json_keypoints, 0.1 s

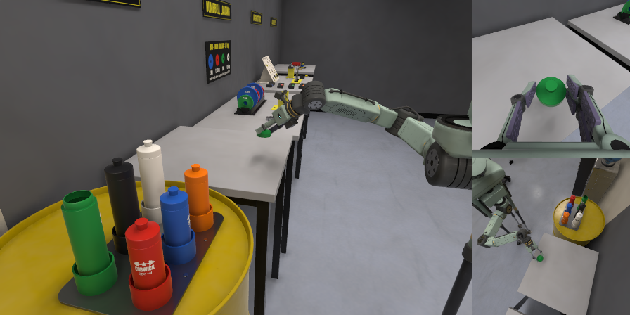R 805 -157 122, 76 -21 -61, -27 -96 0, 54. Base. Camera 342 811 452, 48 -79 -39, -85 -52 0
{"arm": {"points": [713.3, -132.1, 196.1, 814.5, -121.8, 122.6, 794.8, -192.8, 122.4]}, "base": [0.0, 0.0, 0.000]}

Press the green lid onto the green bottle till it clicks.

{"arm": {"points": [708.6, -85.9, 218.0, 807.4, -74.6, 144.4, 796.0, -133.2, 144.4]}, "base": [0.2, -0.1, 0.000]}
